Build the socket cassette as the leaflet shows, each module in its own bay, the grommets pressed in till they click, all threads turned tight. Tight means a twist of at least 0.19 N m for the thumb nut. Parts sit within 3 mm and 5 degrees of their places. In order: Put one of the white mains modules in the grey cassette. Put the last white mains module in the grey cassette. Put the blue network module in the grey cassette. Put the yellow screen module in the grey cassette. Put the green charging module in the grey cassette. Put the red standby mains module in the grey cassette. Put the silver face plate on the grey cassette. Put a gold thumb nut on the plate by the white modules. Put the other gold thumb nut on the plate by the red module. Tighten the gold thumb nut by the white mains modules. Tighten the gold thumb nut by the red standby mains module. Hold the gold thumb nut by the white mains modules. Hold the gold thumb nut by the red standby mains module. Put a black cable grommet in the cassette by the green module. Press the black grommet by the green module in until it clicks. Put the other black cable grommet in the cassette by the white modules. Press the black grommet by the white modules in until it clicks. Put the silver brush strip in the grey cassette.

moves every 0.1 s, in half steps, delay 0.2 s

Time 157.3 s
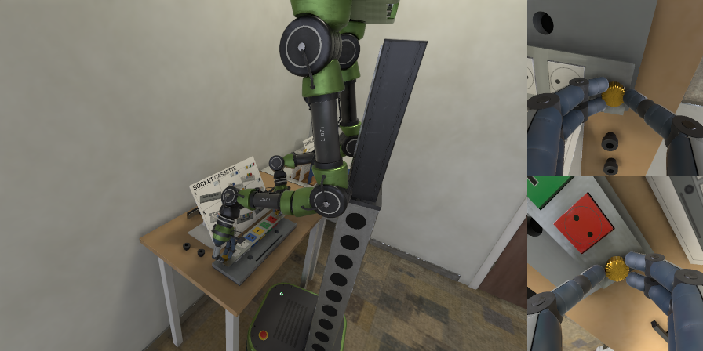C527 R529673496498600503452496588020t500481644i512519646m488518646e603585508 L474673420503600503439504421015t500517644i512485646m488484646e554585395

R501500502501580497500t500512495i500489497m500489496 L504498498502418504500t500502500i500498500m500498500
R500500500502626499500t500518492i500485494m500484494 L504498498501372502500t500503500i500497500m500497500
R497498499500638500500i500487495m500486495 L504498498500356500500i500497500
R498498501500642500500 L502498499497354499500
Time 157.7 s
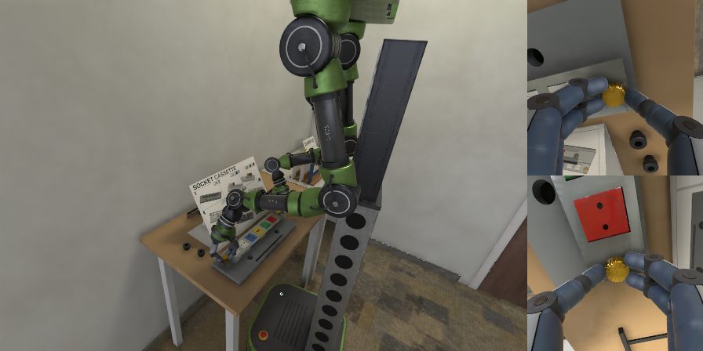C527 R529673496498600503435497576016t500483644i512517646m488517646e600586509 L474673420503600502423504436018t500518645i512484646m488482646e557584393

R498498501498642501500 L502498499499352498500t500497501i500502501m500504501
R498498501501644502500 L503498501499354498500t500497501
R498498501501634502500i500489496 L503498501499394498500
R501498502501616502500 L502500499498468496500t500496498i500503498m500504498
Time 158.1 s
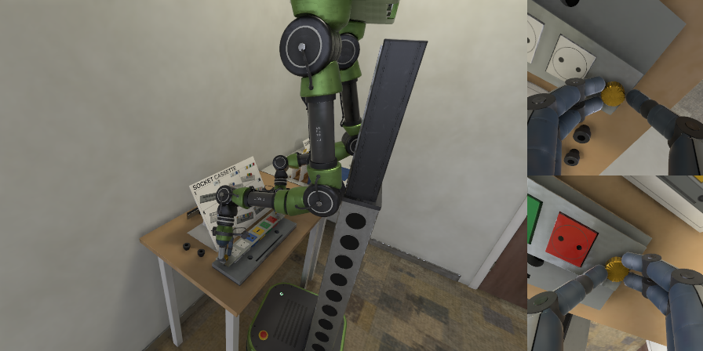C527 R529673496502600503511497599014t500484644i512515645m488516645e609583507 L474673420500600504497504400022t500520645i512481646m488481646e547587398

R501498502499600503500 L500500500499536498500t500489495i500508497m500509496
R501498502500582504500 L499500498499566498500
R500496500500552504500 L500498500500552500500t500491496i500507497
Lt500488495i500510496m500510496
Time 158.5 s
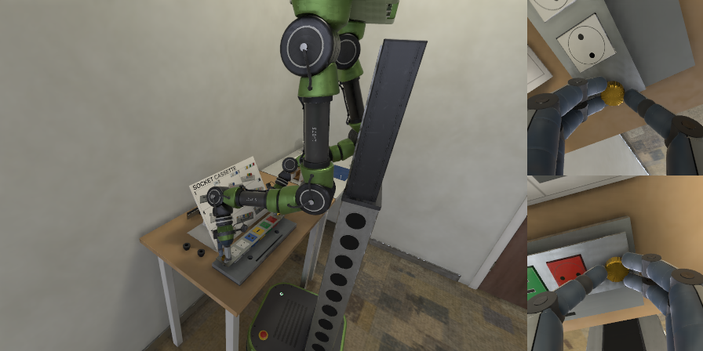C527 R529673496504600502574496568014t500483644i512515645m488515645e617579511 L474673420499600503531503405017t500517645i512483646m488483647e544588401

Lm500511496
Lt500485494i500512496m500513495
hold
Lm500513495
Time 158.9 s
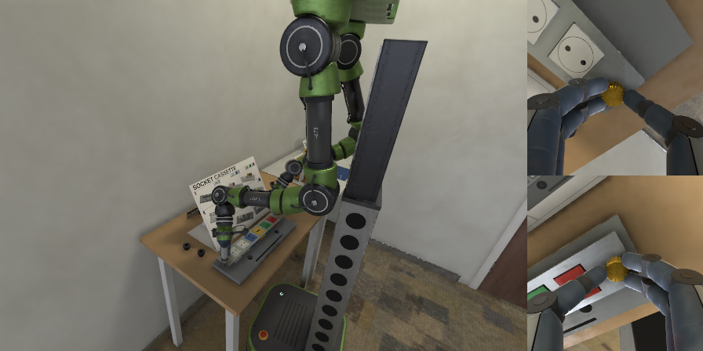C527 R529673496503600501587497549014t500484644i512515645m488515645e619578516 L474673420500600503508503400015t500516644i512484646m488484646e545588400

Lt500484494i500512496
Lt500484493
R500496500 L503496501m500514494
Lm500513495
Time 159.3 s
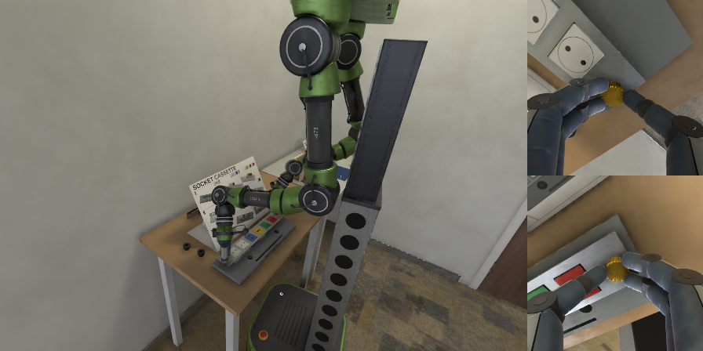C527 R529673496503600501587497549014t500484644i512515646m488516646e619578516 L474673420500600503508503400015t500516644i512485646m488484646e546588400

Lt500485494
Li500511496
hold
Rt500514494m500489496 L502496499500502500500
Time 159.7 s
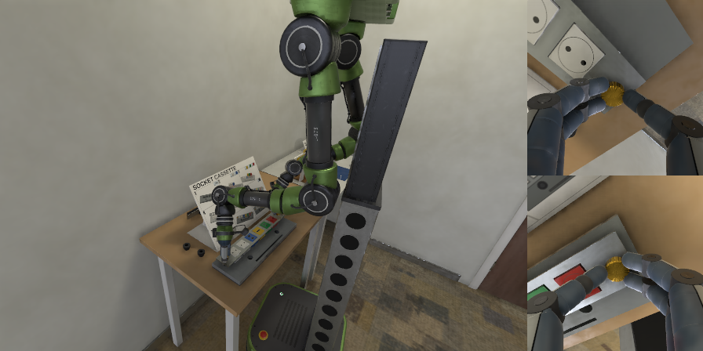C527 R529673496503600501587497549015t500484644i512515646m488516646e619578516 L474673420500600503508503400015t500516644i512485646m488484646e546587400

R502496499502480499500t500506498i500495499m500495499 L500496500500522500500t500486494i500510496m500512495
R502496499502452499500t500499500i500501500m500501500 L500496500500550500500
R502498499500428500500t500498500i500502500m500502500 L500496500500576500500
R503498496498408501500t500498500i500502500m500502500 L500496500500598500500m500512496
R503498496498386501500 L500498500500618500500
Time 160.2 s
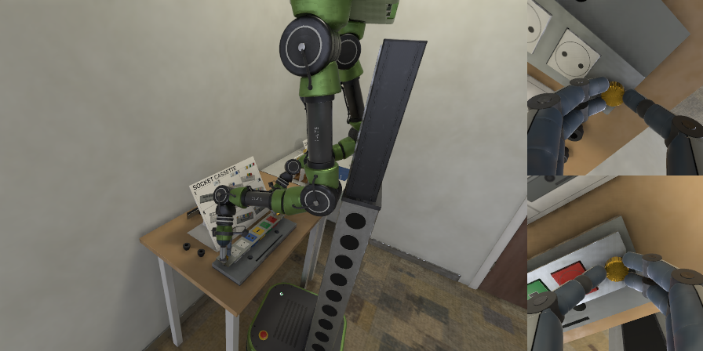C527 R529673496503600503575496566018t500481644i512517646m488517646e618579512 L474673420501600503486503401015t500516644i512485646m488484646e548587398

R503500496498370501500i500501500 L499498503501634502500
R502500499497360499500t500501500 L501496502501644502500
R503500501499358498500 L501496502499594503500t500492497i500505498m500506498
R503500501499358498500 L503496501499504503500t500499500i500499500m500499500
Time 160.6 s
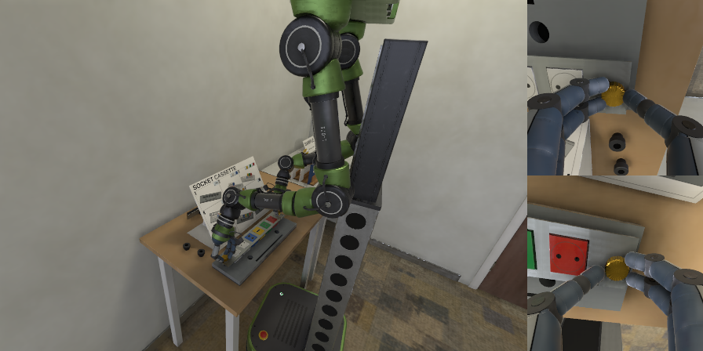C527 R529673496500600504523496597020t500481644i512519646m488518646e613581507 L474673420504600502431504428015t500517644i512485646m488484646e553585394

R505500502501358497500t500502501i500497500m500501500 L503496501499420503500t500501500i500498500m500498500
R504500503501358497500t500501500i500498500m500498500 L504498498501372502500t500502500i500497500m500497500
R504500503501408497500t500508497i500493498m500492498 L504498498500356500500t500502499i500497500m500497500
R503500501500496496500t500515493i500488495m500487495 L504500498500352500500
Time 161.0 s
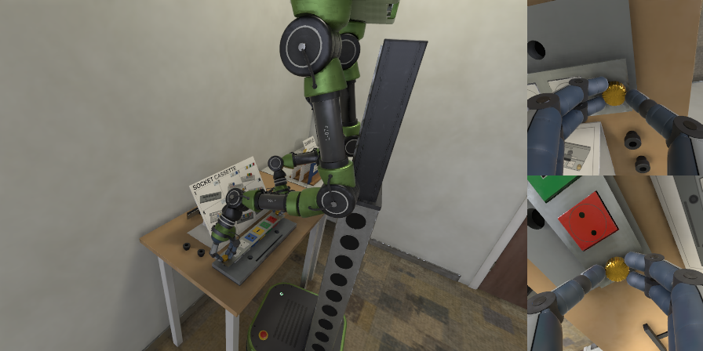C527 R529673496497600502443496582019t500482645i512518646m488519646e603585508 L474673420503600502429504429019t500519645i512484646m488483647e556584393

R500500500501580497500t500516493i500488495m500487495 L504498498499352498500t500498500i500502500m500503499
R500500500499626498500t500516493i500489496m500487495 L504498500497352499500t500490497i500508498m500509497
R500498500500640500500t500515494 L504498498496404497500t500483494i500513496m500515495
R500498500500644500500 L502498499497496499500t500483493i500513495m500514495
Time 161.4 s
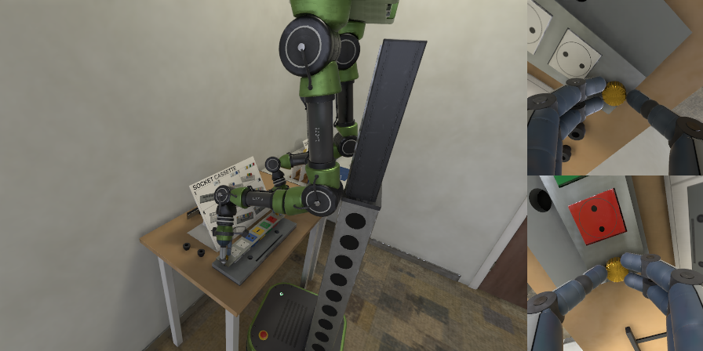C527 R529673496498600503451497587014t500484643i512514645m488516645e602585509 L474673420499600504518504402018t500519644i512484646m488483646e545588400

R500498500500644500500 L499498498499580498500
R500500500500644500500 L499498498500628500500m500513495
R501498502501634502500 L499498498500632500500
R503498501501616502500 L498498501498616501500
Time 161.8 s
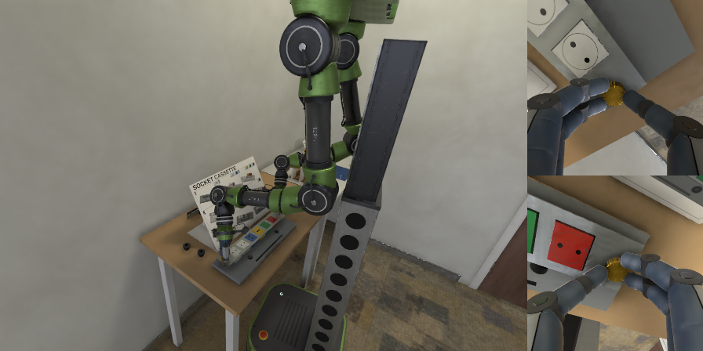C527 R529673496501600503521496598014t500484643i512514645m488516646e609583507 L474673420500600504508504400014t500516643i512486645m488484645e545588400

R503498501499598503500 L498498501498598501500
R502500499499576503500t500510496i500493498m500491497 L498500501500588500500
R502500499499526503500t500503499i500498499m500497499 L501500502501586502500
R504500498501474502500t500499500i500501500m500501500 L501498502501586502500
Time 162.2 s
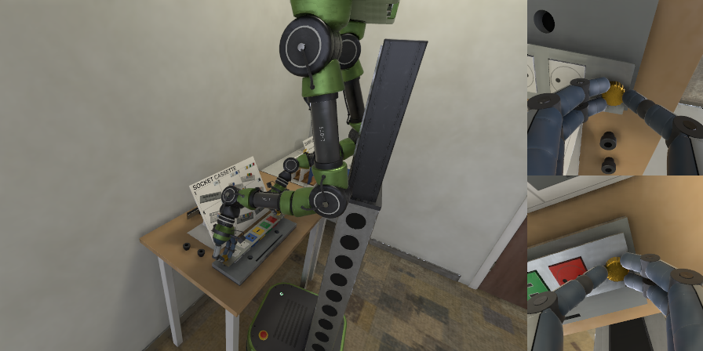C527 R529673496503600502577496563014t500484643i512514645m488516645e617579512 L474673420503600502444503417014t500516643i512486645m488484645e552585395

R504500498500434500500t500498500i500502500m500502500 L501498502501584502500t500487495i500510496m500512496
R503500496500406500500 L501500502500530500500t500494498i500504499m500505499
R503500496498384501500 L502500499500456500500t500501500i500499500m500499500
R501498497498368501500 L502500499500394500500t500502500i500498500m500498500
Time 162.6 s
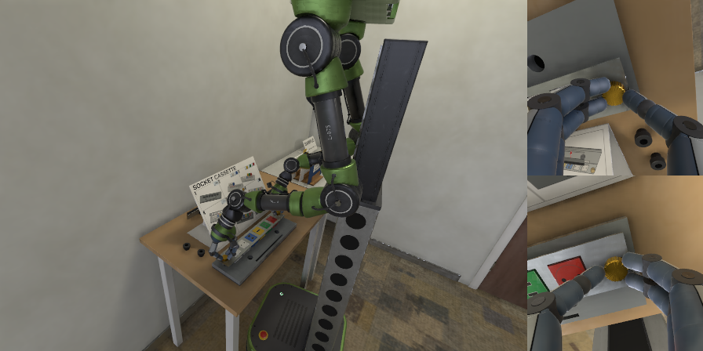C527 R529673496503600503568496573019t500481644i512516645m488518646e617579512 L474673420503600501411503454014t500516643i512487645m488485646e559583393

R500498500497360499500 L502500499501364502500i500497500m500498500
R498498501497358499500i500498499 L502500499500354500500
R500500500499358498500t500498502i500501501m500500501 L504500498500352500500t500504502i500497502m500500501
R503500501499358498500i500502501m500497501 L504500498499352498500t500499500i500501500m500502499
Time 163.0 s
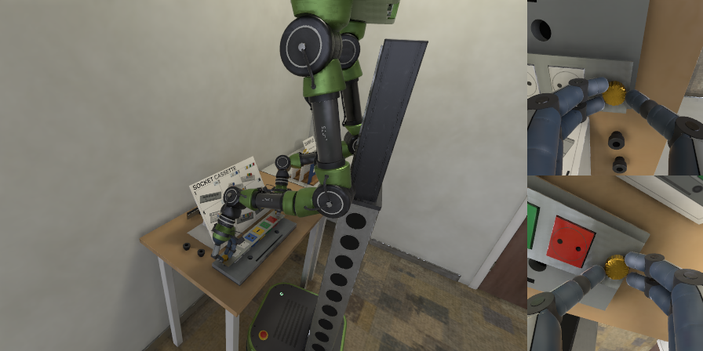C527 R529673496499600503488497599020t500481644i512518646m488519646e607583507 L474673420501600504458504409019t500519644i512484645m488482646e552586395

R503500501501362497500t500502500i500498500m500497500 L504500500498356496500t500491497i500507498m500508497
R501498502501424497500t500512496i500490497m500491497 L504498498498420496500t500483493i500514495m500514495
R500498500501516497500t500518492i500484494m500486494 L502498499498514496500t500484493m500513495
R497498499502594499500i500486495 L499498498499594498500i500512496m500513496
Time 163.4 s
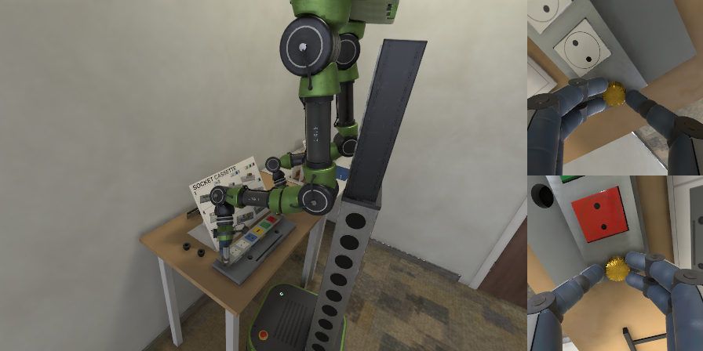C527 R530673496497600502426497567020t500481645i512518646m488517647e600586510 L474673420498600504530504405016t500518644i512485645m488484645e545588400

R497498499502630499500t500512495i500489496m500489496 L499498498500632500500t500486495
R497498499501640502500t500509497i500492498m500492498 L499498498500642500500
R497498499501642502500 L498500501498646501500
R498498501501642502500t500511496i500490497m500490496 L498500501499646503500
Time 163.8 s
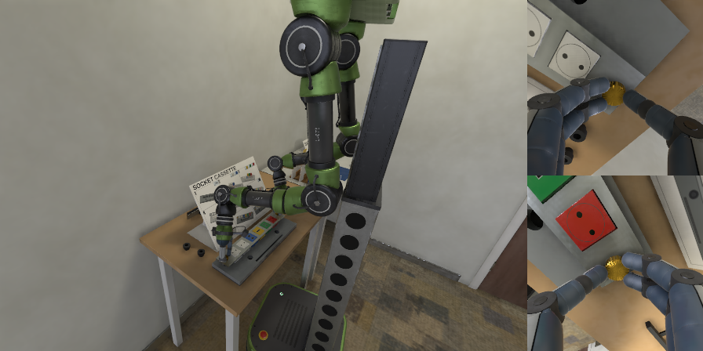C527 R529673496500600503465497593014t500484643i512515645m488515646e602585508 L474673420501600504483504402014t500517643i512486645m488485646e547587399

R501500502500642500500t500513496m500487495 L499500503501644502500t500488495i500509496
R503500501498628501500t500514494i500490496m500484493 L500500500501590502500t500494498i500504498m500505498
R504502500501610502500m500483493 L500500500501518502500t500501500i500499500m500499500
R506504499501594502500t500512496i500493498m500481493 L502500499501454502500t500502500i500498500m500498500
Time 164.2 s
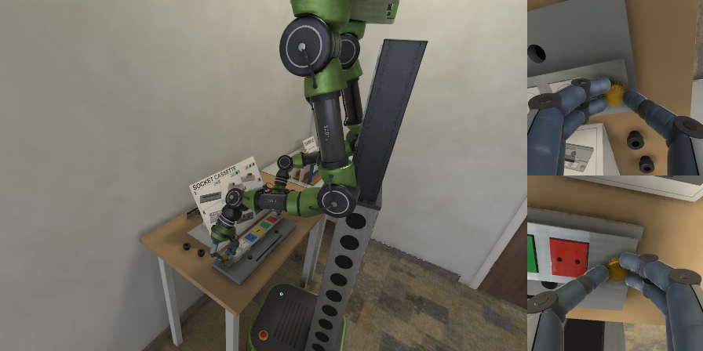C527 R528672496502600503545496589013t500485643i512512645m488518647e612581507 L474673420504600501415504448013t500516643i512487645m488485646e557584393

R505506497501566502500t500503500i500496499m500490497 L502500499501424502500t500502500i500497500m500497500
R507506497500514500500t500498501i500501500m500500501 L502500499501414502500i500498500m500498500
R506508495500462500500t500496501i500503500m500503501 L501500497498414501500
R508508494500428500500t500494501i500504500m500504501 L503500496500412500500
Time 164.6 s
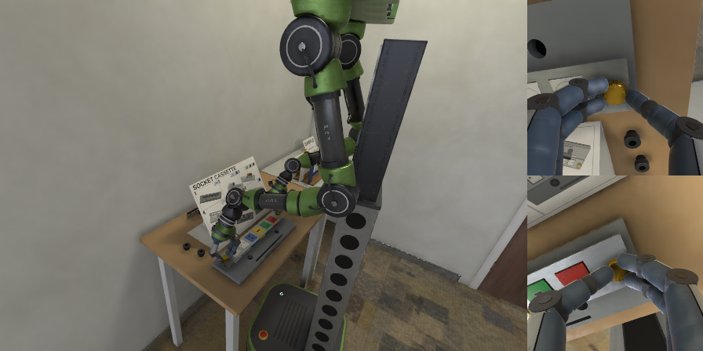C527 R528672497502600502583497556006t500490642i512510645m488517646e618578514 L474672420502600502428503431019t500519644i512484645m488483646e557584393

R508508494500400500500t500493501i500505500m500506500 L503500496499396498500
R507508497500378500500 L504500498499378498500t500501502i500500502m500502501
R505506497499362498500t500494502i500503500 L503500501499362498500t500499502m500499501
R504504498499356498500t500496502m500501500 L503500501499368498500i500501501m500499500
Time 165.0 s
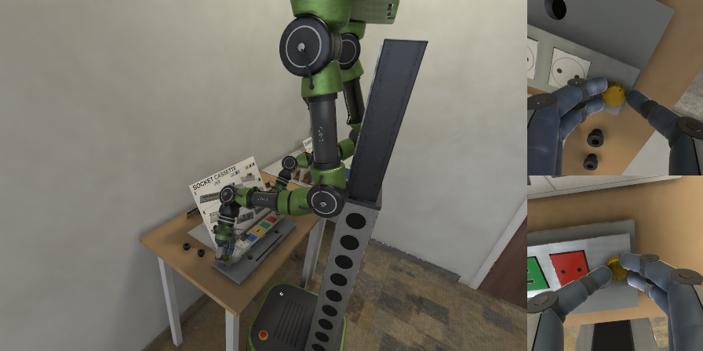C527 R529672496501600503554497584013t500487641i512514645m488521647e617579509 L474673420500600504476504403020t500520644i512484645m488481646e551586396

R503502501499356498500 L500498500499442498500i500501500m500501500
R504500500499360498500t500498501 L499498498499528498500t500494498i500506498m500508498
R504498500499396498500 L499498498499564498500t500487495i500512496m500514496
Rt500501500i500499500 L501498497500548500500t500487494
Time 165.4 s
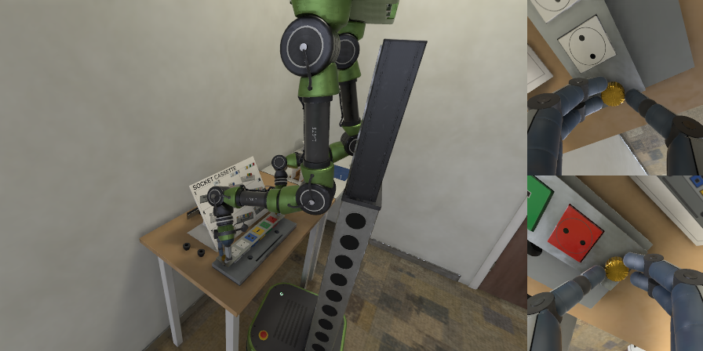C527 R529673496498600503466496594021t500481644i512517645m488523646e604585508 L474673420499600503529503404019t500519646i512484647m488482647e544588401

Lt500490496i500510496m500509497
Rt500502500i500502501 L502500499
Li500511496m500509497
Lt500490496m500510497
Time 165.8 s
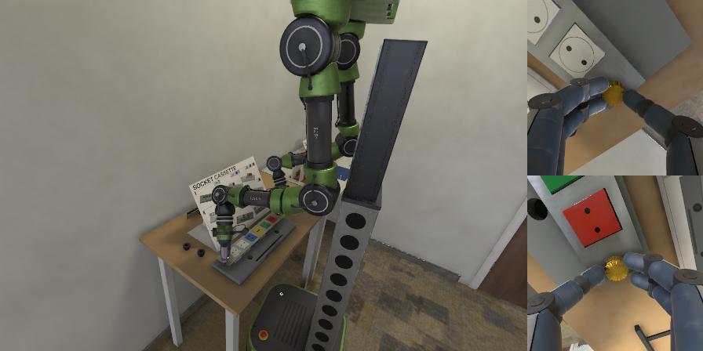C527 R529672496498600502443497582021t500481644i512517645m488523646e601586509 L474673420500600503508503400015t500516644i512485647m488484646e546587399

Ri500501500 Lt500489496i500512496
R502502499
R502504499t500501499 L502500499
Lt500490497i500511496
Rt500501499
Rt500501500 Lt500491497i500510496m500509497
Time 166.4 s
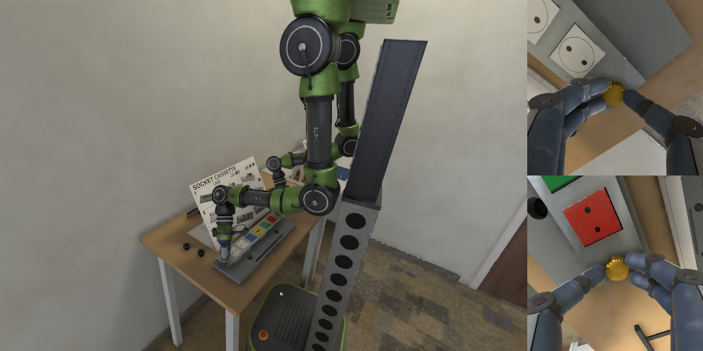C527 R530673496498600502443497582021t500482644i512518646m488523646e601586509 L474673420500600503508503400015t500517644i512485647m488484647e546587399

hold
Lt500492497i500509497m500508497
R500500500500478500500t500495502i500497501m500495500 L502502499500522500500t500493497
R501500502500432500500 L501502497500566500500
R503500501500432500500t500495502 L499500498500610500500
R502500499502496499500t500499501i500501500m500501500 L499500498500636500500t500490497i500510496m500508497
